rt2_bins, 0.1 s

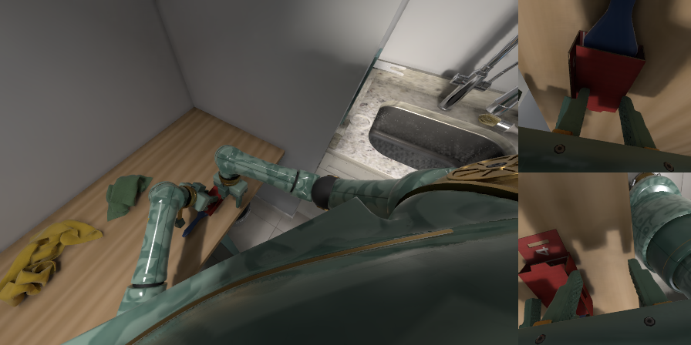R 374 -42 38, -14 16 -98, -84 -54 3, 57. L 425 24 38, 26 -44 -86, 85 53 -2, 38. Base. Head -25 58. Camera 97 -29 645, 48 -22 -85, -42 -91 0

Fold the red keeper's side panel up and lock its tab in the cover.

0 129 128 128 128 128 128 121 128 128 128 128 128 128 167 128 128 128 128 128
